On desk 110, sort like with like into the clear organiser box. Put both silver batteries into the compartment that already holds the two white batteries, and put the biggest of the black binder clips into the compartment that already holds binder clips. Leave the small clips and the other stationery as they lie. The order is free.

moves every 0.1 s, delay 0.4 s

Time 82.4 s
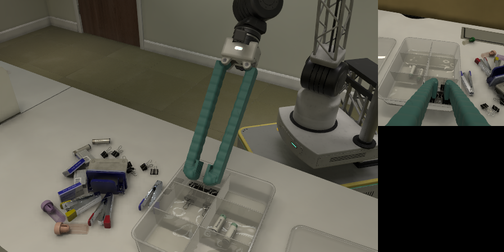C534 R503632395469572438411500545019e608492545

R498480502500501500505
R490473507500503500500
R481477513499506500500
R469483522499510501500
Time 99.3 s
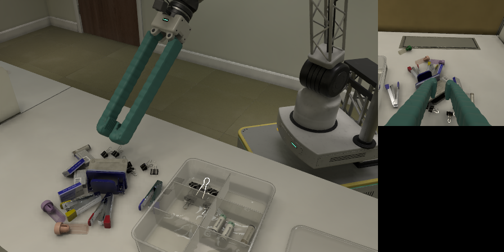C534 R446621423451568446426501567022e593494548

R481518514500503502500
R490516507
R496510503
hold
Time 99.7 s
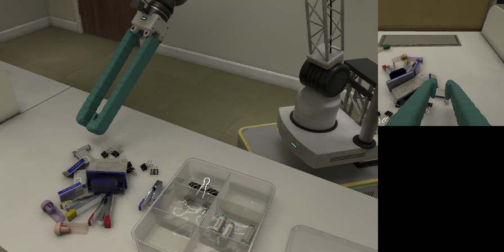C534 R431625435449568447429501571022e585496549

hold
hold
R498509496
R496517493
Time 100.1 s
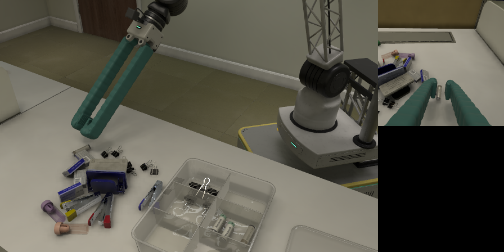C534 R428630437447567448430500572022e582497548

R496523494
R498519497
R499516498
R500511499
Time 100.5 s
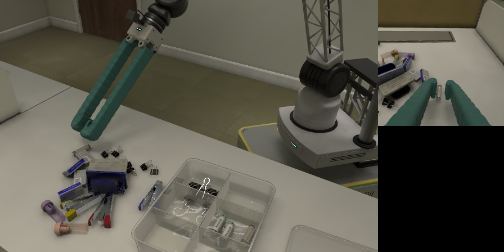C534 R428634436447567449431500572022e580498546

R500505500501500499500
R500503500
hold
R500502500500500500485
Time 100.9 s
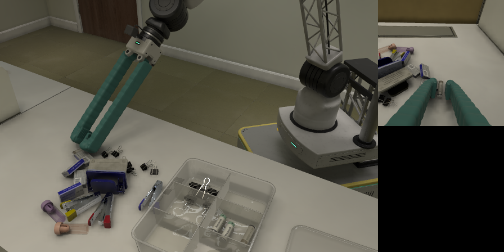C534 R427640435446567448431500572022e577500544

hold
hold
hold
hold
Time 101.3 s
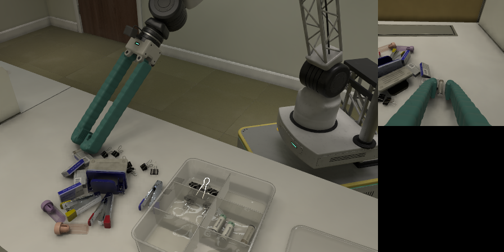C534 R427640435447568449431500572022e577500544

hold
hold
hold
hold
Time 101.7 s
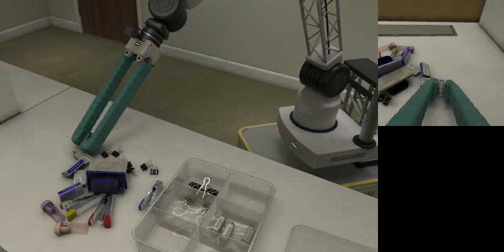C534 R427640435447568449431500572013e577500544

hold
R500491500
R500479499
R502465499
R505459497501499499500
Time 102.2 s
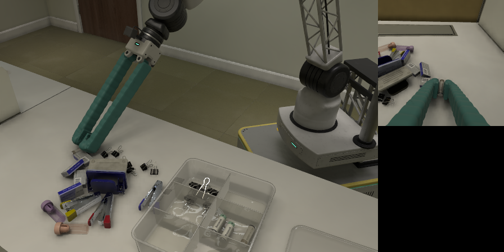C534 R427640435447568449431500572011e577500544

R514457490501498499500
R524461482502497498500
R534474474502496498500
R540486470502495498500
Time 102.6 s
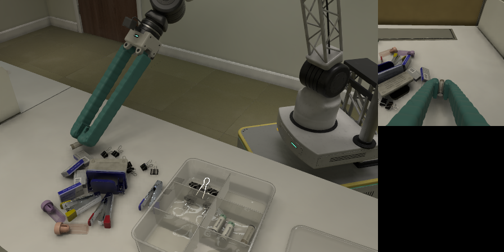C534 R428630434447568449430500572011e582498546

R543496467502495497500
R545500467503494496500
R545501467503494496500
R545500467503494496500
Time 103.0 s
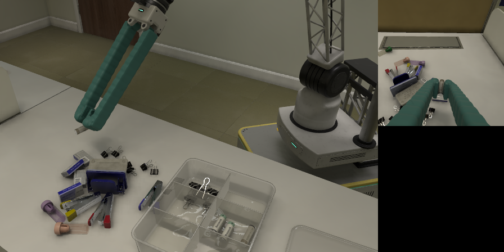C534 R438617426451571449428499569011e590495547

R545500466503493496500
R544501466503493496500
R544501467503494496500
R545501467503494496500
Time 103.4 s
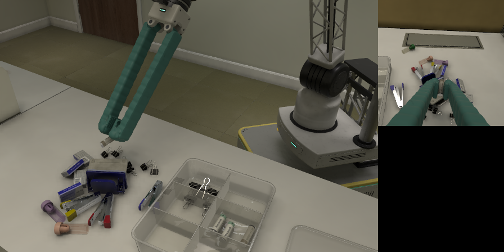C534 R457617412457575450423499564011e595495543

R545500467503493496500
R544501467503493496500
R544501467503494497500
R544502467503495497500
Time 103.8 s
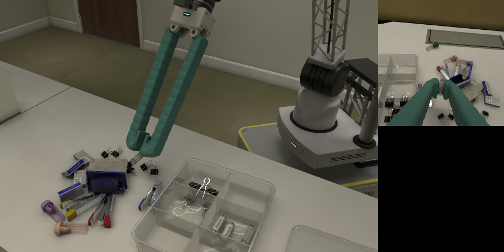C534 R476617398464580451418499558011e598495538

R544501467502495497500
R544501468502495497500
R539502470502496498500
R534505475501497498500
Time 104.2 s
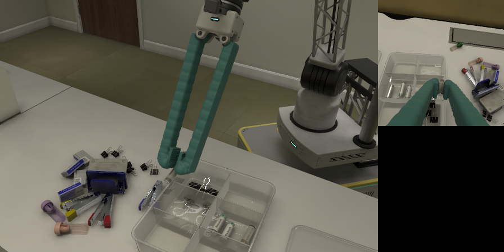C534 R494617384471584453414499551011e601496531

R524508482500498498500
R516509489
R508507495
R502502499500499499500
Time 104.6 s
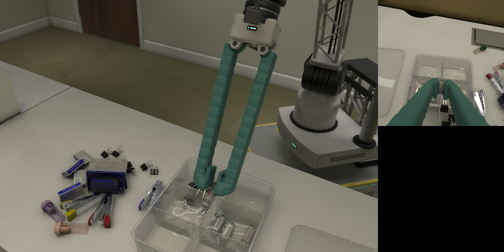C534 R512618370475586456411498546011e603498523

hold
hold
hold
R502507499
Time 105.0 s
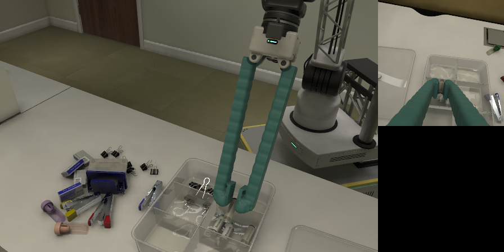C534 R518621366477586455411500545011e604499522

R503514498
R502522498
R501525499
R501525500
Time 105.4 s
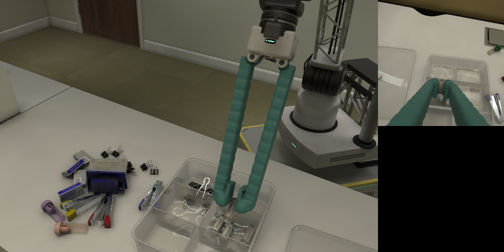C534 R517621366478587455411500545011e603499521

R500520500
R500513501
R500509501
R500503501
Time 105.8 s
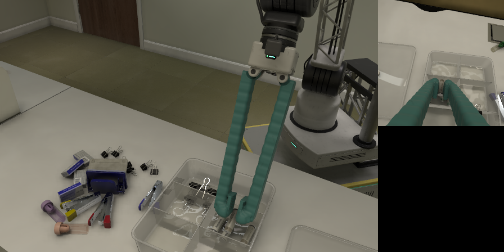C534 R518631365478587455411500545011e602500519

hold
hold
hold
hold
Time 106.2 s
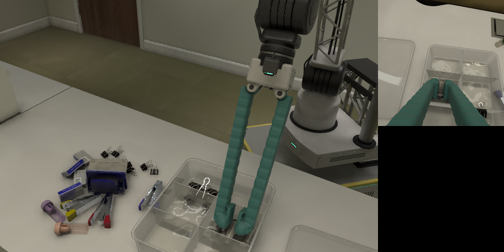C534 R518636366478587455411500545011e602501517

R500499500500500500510
R500500500500500500507
R500500500
hold
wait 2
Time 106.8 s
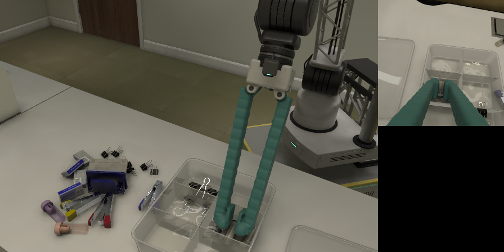C534 R518636366478587455411500545011e602501517

hold
hold
hold
R500498500
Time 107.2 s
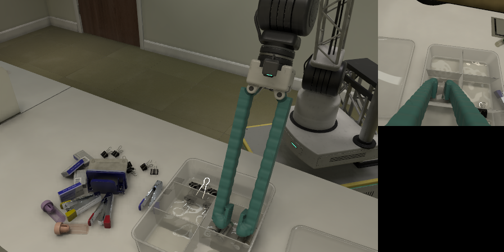C534 R518636365478587455411500545019e602501517

R500489500
R500479500500500500540
R500468501500500500540
R498461502500500500540
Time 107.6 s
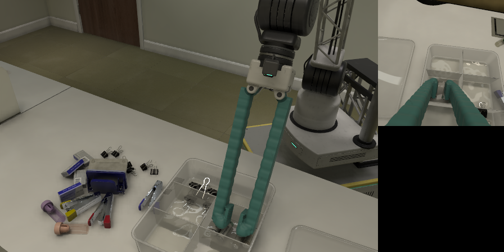C534 R518636365478587455411500545019e602501517

R494457508500500500540
R490459515500500500539
R487464519
R487472519
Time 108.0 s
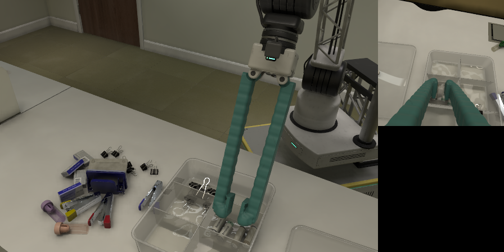C534 R518624366478587455411500545021e603499521

R489482517
R491487512
R495492507
hold
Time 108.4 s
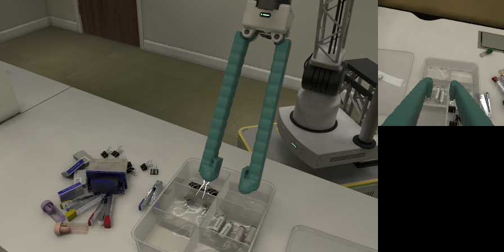C534 R513609373478587455410500544055e604497527

hold
hold
hold
R500500500
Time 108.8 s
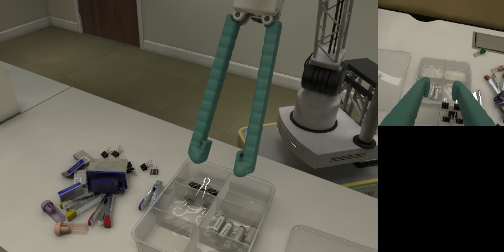C534 R511606376478587455410500544060e604496530

hold
hold
hold
hold
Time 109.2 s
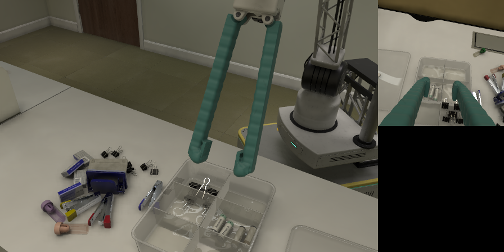C534 R511606376478587455411500545060e604496530

hold
hold
hold
hold
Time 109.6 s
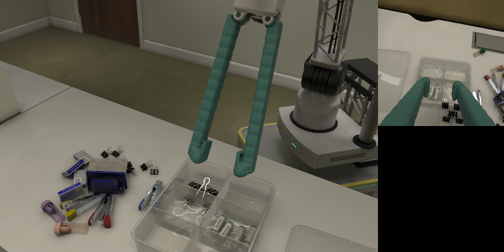C534 R511606376478587455411500545060e604496530

hold
hold
hold
hold
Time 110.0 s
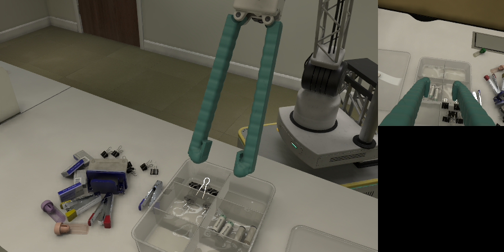C534 R511606376478587455411500545060e604496530

done
